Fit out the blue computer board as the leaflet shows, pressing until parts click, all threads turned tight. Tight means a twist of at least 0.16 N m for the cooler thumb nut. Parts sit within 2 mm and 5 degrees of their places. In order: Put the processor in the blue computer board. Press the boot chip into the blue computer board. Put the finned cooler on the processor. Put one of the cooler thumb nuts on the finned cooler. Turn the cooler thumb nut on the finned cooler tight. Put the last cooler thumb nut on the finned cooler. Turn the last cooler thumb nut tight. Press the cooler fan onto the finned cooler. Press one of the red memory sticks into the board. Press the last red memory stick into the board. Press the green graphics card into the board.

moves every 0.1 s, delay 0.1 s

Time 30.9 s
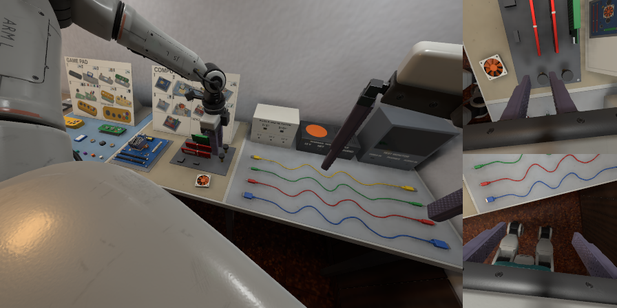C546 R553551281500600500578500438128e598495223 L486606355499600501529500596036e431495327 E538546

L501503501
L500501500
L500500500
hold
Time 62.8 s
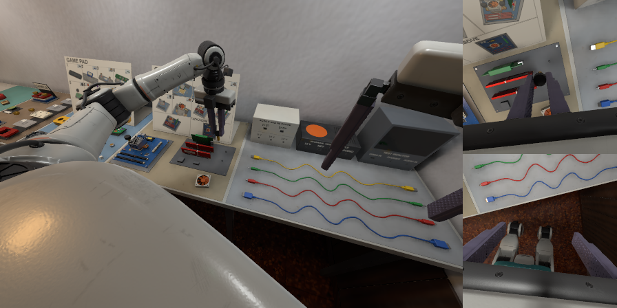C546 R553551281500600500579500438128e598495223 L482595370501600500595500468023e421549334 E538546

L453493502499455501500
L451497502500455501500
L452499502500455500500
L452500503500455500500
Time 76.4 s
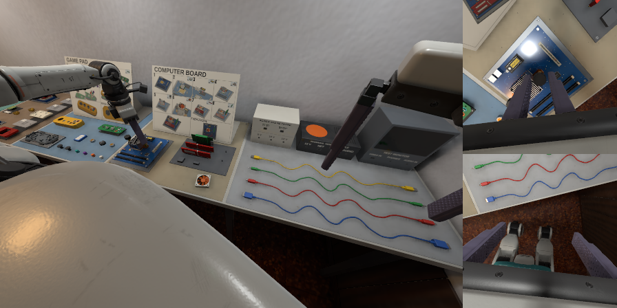C546 R553551281500600500578500438128e598495222 L404608374501600500569500428032e381526303 E538546

L500500500500441500500
L500500500500441500500
L500500500499441500500
L500500500500442499500
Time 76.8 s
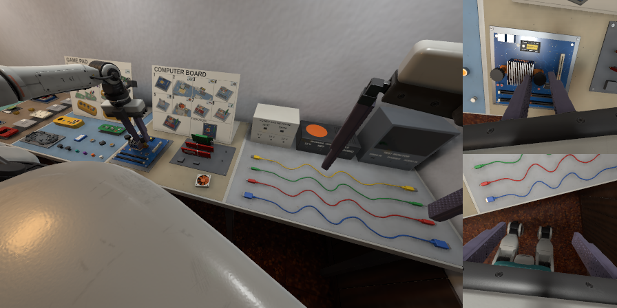C546 R553551281500600500578500438128e598495222 L404608374500600500600500508032e381526303 E538546

L500500500500442500500
L500500500500441500500e499502499
L500501500499441500500
L500500500499441500500
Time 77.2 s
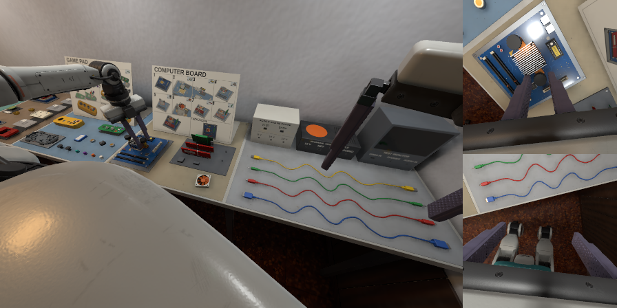C546 R553551281500600500579500438128e598495223 L404608374500600501557499582032e381526303 E538546

L500500500500441500500
L500500500500441500500
L500500500500441500500
L500500500500445500467
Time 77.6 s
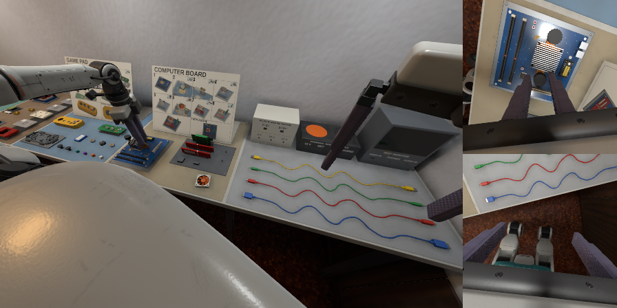C546 R553551281500600500578500438128e598495223 L404609374500600500472500596032e381526304 E538546

L500500500500464500500
L500500500500484499500
hold
L500500500
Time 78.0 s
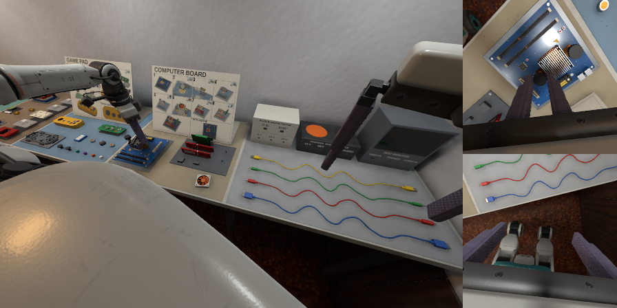C546 R553551281500600500578500438128e598495223 L404609374501600501433500574023e381525304 E538546

hold
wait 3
L500500500500525500500e500503501
L500500500500549501500
L500500500500558501500
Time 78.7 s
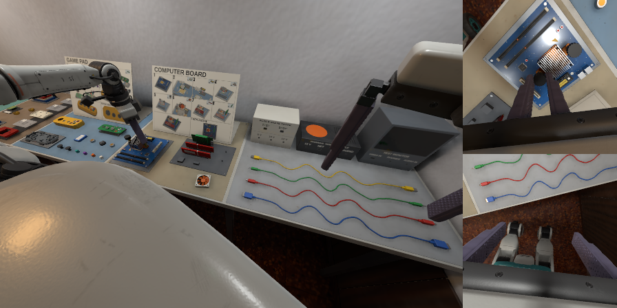C546 R553551281500600500578500438128e598495222 L404609374501600500444500583023e381525304 E538546

L500500500500559500500
L500500500501559500500
L500500500501559500500e499504500
L500500500501559500500
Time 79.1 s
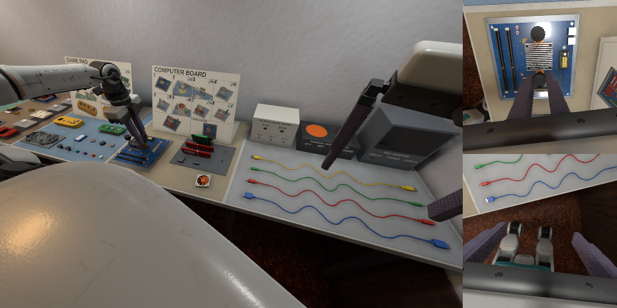C546 R553551281500600500578500438128e598495222 L404608374501600500529500596023e381526304 E538546

L500500500501559500500
L500500500501559500500
L500500500501559500500
L500500500501559500500
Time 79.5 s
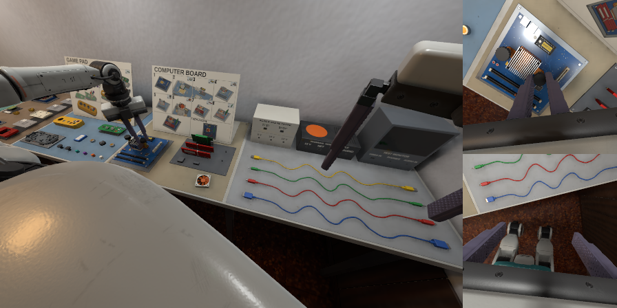C546 R553551281500600500578500438128e598495222 L404609374500600500592500538023e381527304 E538546

L500500500501559500500
L500500500500559500500
L500500500500558500500
L500500500500558500500e499503499
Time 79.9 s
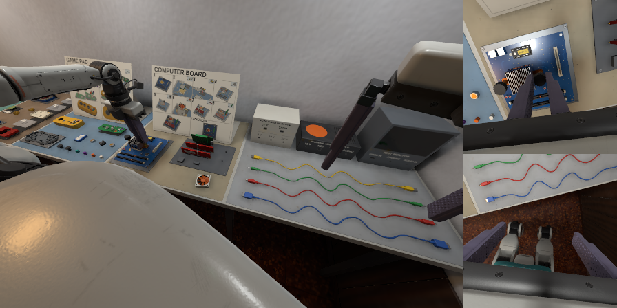C546 R553551281500600500578500438128e598495223 L404609374500600500588500452023e381526304 E538546

L500500500500559500500
L500500500500559500500
L500500500501559500500
L500500500501559500500
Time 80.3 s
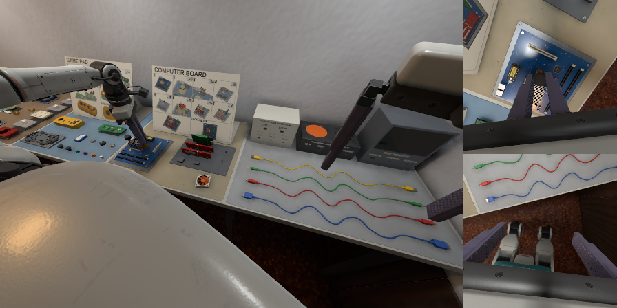C546 R553551281500600500578500438128e598495223 L404609374500600500519500402023e381527304 E538546

L500499500501559500500
L500499500501559500500
L500499500501559500500e499502499
L500499500501559500500
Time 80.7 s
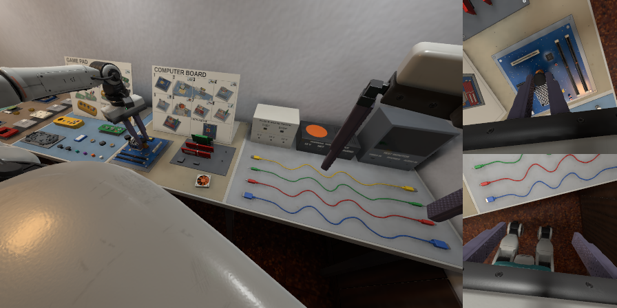C546 R553551281500600500578500438128e598495222 L404609374500600500436500423023e381527304 E538546

L500499500501556500510
L500499500501537500509
L500499500500516500500
hold
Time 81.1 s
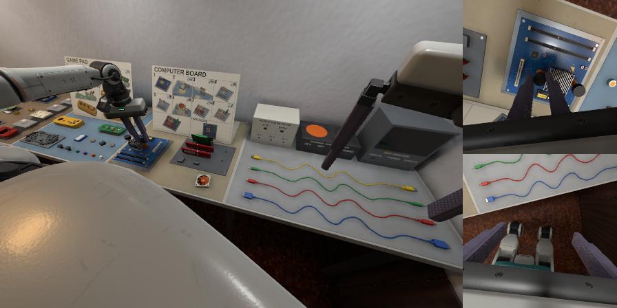C546 R553551281500600500578500438128e598495222 L404609374500600500401500488032e381527303 E538546

hold
hold
hold
hold
L500500500500476500500
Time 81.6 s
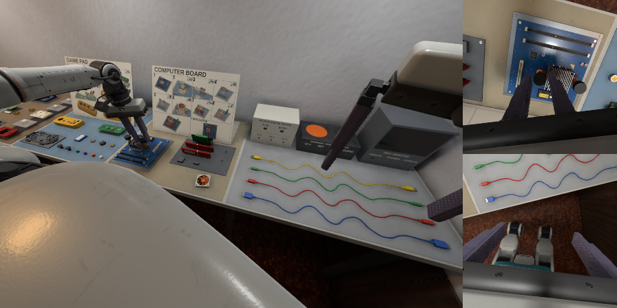C546 R553551281500600500578500438128e598495222 L404608374500600500400500491032e381527304 E538546

L500500500500452500500
L500500500500444500500
L500500500500443499500e499502499
L500500500500443499500
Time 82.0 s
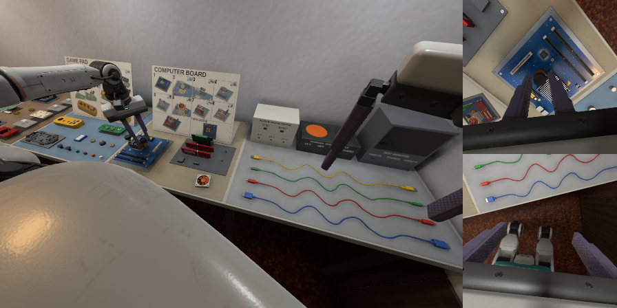C546 R553551281500600500578500438128e598495223 L404608374500600500427500431032e381527304 E538546

L500500500500443500500
L500500500500443500500
L500500500500443500500
L500500500500443500500
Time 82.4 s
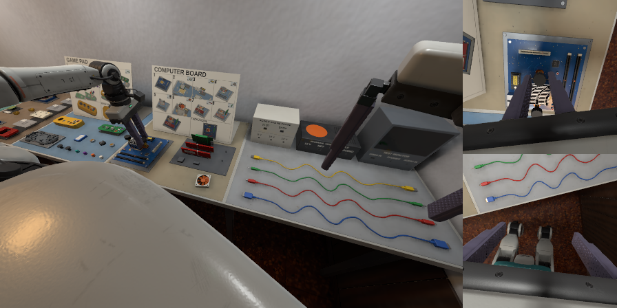C546 R553551281500600500578500438128e598495222 L404608374500600500505500400032e381527303 E538546

L500500500500443500500
L500500500500443499500e500501501
L500500500500443499500
L500500500500443500500
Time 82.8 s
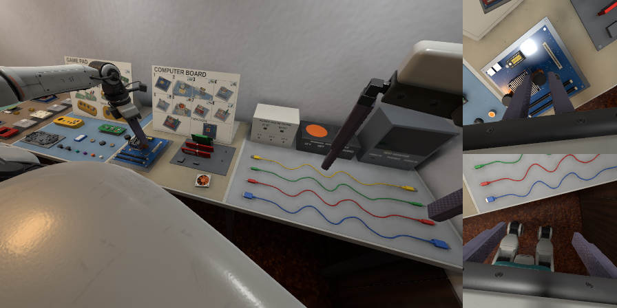C546 R553551281500600500578500438128e598495222 L404608374501600500579500438032e381526303 E538546

L500500500499443500500
L501500500499443500500
L501500500500447500468e500502501
L500500500500465500500
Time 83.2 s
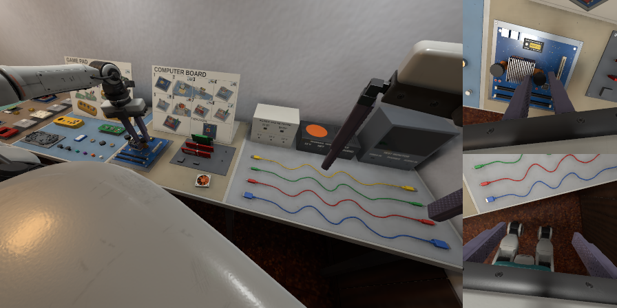C546 R553551281500600500578500438128e598495222 L404608374500600500598500519032e381526304 E538546

L500500500500485500500
L500500500500496500500
L500500500
hold
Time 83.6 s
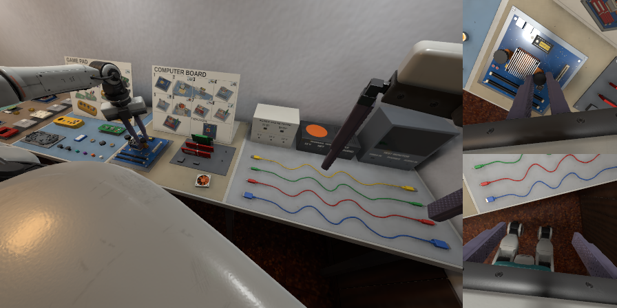C546 R553551281500600500578500438128e598495222 L404608374500600500591500541023e381526304 E538546

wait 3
L500500500500522500500
L500500500500545500500
L500500500501553500500
L500500500501554500500
